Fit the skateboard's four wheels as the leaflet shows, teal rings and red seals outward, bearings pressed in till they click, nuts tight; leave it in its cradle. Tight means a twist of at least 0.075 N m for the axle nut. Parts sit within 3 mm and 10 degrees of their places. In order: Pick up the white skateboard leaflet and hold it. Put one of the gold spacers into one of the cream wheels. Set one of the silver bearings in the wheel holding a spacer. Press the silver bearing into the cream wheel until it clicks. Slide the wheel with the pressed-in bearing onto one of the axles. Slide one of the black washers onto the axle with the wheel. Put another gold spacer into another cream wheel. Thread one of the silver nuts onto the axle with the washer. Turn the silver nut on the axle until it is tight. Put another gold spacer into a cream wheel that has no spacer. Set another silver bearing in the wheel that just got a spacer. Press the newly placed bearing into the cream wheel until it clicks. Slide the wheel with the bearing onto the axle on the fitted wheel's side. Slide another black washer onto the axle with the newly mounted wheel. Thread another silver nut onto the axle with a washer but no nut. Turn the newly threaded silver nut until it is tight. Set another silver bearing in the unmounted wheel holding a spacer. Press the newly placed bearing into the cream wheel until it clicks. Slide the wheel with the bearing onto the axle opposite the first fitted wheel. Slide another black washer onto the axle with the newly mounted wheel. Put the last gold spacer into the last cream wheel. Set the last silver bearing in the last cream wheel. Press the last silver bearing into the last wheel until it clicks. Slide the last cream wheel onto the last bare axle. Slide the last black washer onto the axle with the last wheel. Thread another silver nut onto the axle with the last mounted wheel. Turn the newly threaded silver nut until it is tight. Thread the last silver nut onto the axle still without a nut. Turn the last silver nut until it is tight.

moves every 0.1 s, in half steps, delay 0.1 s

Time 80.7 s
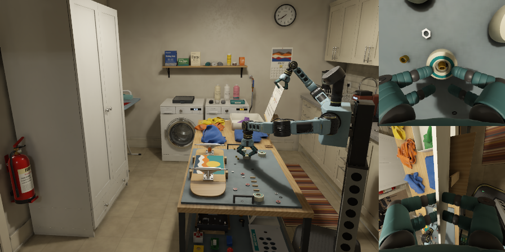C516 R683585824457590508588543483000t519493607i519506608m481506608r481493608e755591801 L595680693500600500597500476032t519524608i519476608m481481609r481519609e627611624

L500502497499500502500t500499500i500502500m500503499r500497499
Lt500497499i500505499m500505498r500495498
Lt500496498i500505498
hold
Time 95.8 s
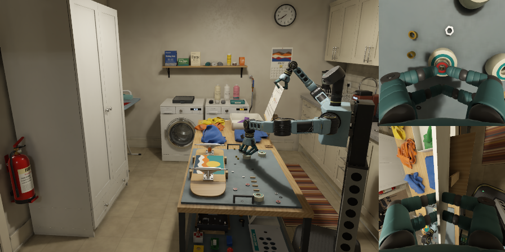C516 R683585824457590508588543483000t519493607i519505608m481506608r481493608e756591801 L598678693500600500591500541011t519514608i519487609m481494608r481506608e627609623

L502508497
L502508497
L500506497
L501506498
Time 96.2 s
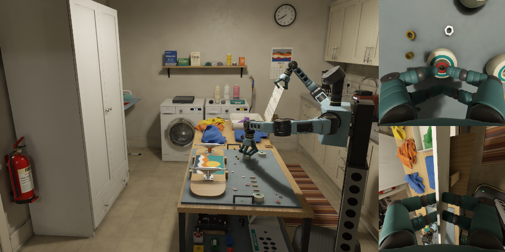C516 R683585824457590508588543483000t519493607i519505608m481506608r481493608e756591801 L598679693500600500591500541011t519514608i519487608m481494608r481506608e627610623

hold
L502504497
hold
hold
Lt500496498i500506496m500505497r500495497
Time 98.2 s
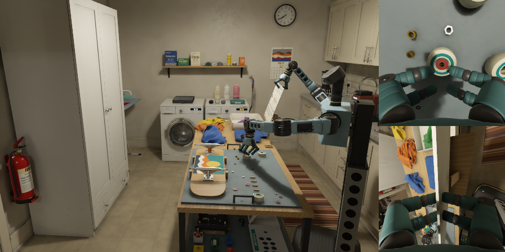C516 R683585824457590508588543483000t519493607i519505608m481506608r481493608e756591801 L598678693500600500591500541020t519518609i519482609m481483608r481517608e627609623

Lt500495501i500504501m500504501r500496501
L500500497i500504500
L500504497t500495500i500505500m500505500r500495500
L500508497t500495500i500505500m500505500r500495500
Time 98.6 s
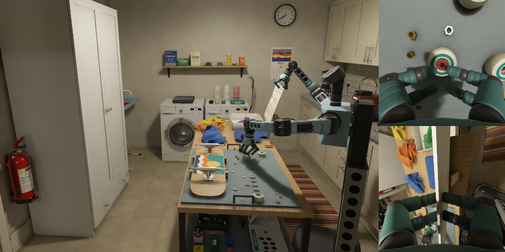C516 R683585824457590508588543483000t519493607i519505608m481506608r481493608e756591801 L598678693500600500591500541012t519514609i519485609m481486609r481514609e627609623

L502512497t500495500i500505500m500505500r500495500
L502514497t500495500i500505500m500505500r500495500
L502516497t500495500i500505500m500505500r500495500
L501518498t500495500i500505500m500505500r500495500
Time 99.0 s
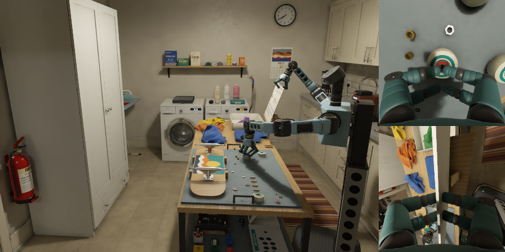C516 R683585824457590508588543483000t519493607i519505608m481506608r481493608e756591801 L598680693500600500591500541000t519507609i519491609m481492609r481508609e627610623

L501520496t500499500i500501500m500501500r500499500
L500526497t500499499i500502499m500503498r500497498
L500530497t500498498i500504497m500505495r500495495
L500532497t500497499i500506498m500506495r500494495
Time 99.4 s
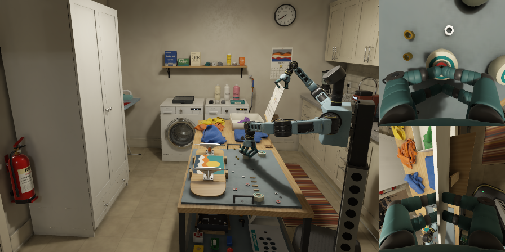C516 R683585823457590508588544483000t519493607i519505608m481506608r481493608e756591801 L598681693499600501591500541000t519505606i519493606m481494609r481506609e627611623

Li500505499
L499526494
hold
hold
L499514494t500499501i500502500m500503498r500497498
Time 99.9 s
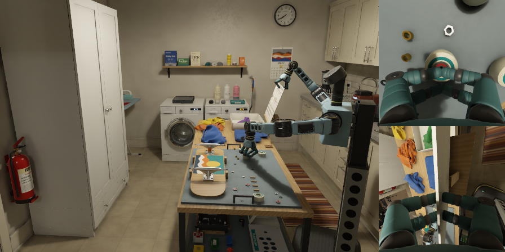C516 R683585823457590508588544483000t519493607i519505608m481506608r481493608e755591801 L598682693499600502591500541000t519505604i519493604m481494608r481506608e628611623

L499500494t500500501i500500501m500499500r500501500
L499484494t500503501i500498501m500496500r500504500
L498466496497502498500t500513502i500485503m500484500r500516500
L500450500498514499500t500522508i500476510m500476506r500523506
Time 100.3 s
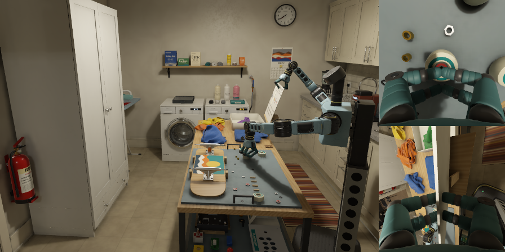C516 R682585824458590508588543482000t519493607i519505608m481506608r481493608e755591801 L598681693500600501591500540000t519507605i519492605m481492608r481508608e627611623

L501440506498526499500t500522509i500479509r500521506
L499450509500540500500
L496464512500550500500t500507503
L492476514500556500500
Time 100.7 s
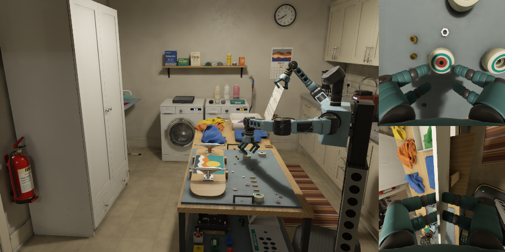C516 R683585823457590508588543483000t519493607i519505608m481506608r481493608e756591801 L597672694500600500596500526043t519529614i519471614m481470614r481530614e627608624

L493482513500554500500
L495486511500546500500t500501500
L497488508500536500500
L499492504500524500500
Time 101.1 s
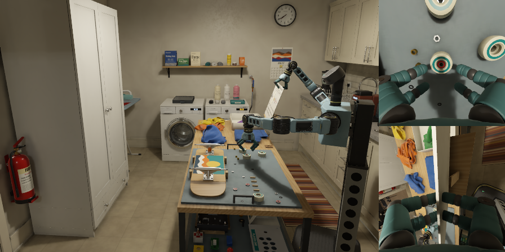C516 R682585824458590508588543483000t519493607i519505608m481506608r481493608e756591801 L596670696500600500600500500045t519531615i519470615m481469614r481531614e627607626

hold
hold
L501500496
hold
